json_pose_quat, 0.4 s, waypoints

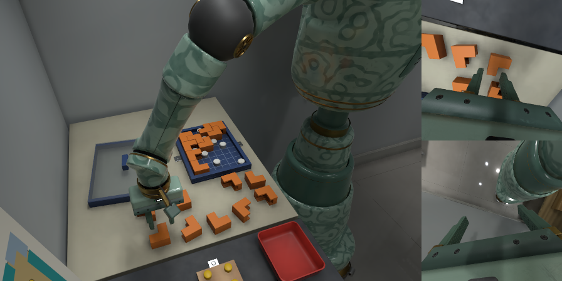R 130 -282 784, -26 4 -96, 3 100 3, 110. L 166 633 799, 0 0 -100, 53 85 0, 37. Base. Camera -202 898 1410, 48 -60 -64, -78 -63 0
{"right": {"position": [0.130, -0.282, 0.784], "rotation": [0.133, -0.012, -0.991, -0.017], "gripper": 0.110}, "left": {"position": [0.166, 0.633, 0.799], "rotation": [0.002, 0.278, 0.961, -0.002], "gripper": 0.037}, "base": [0.000, 0.000, 0.000]}

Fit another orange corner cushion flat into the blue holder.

{"right": {"position": [0.131, -0.282, 0.784]}, "left": {"position": [0.164, 0.635, 0.779], "rotation": [0.001, 0.274, 0.962, 0.000]}}
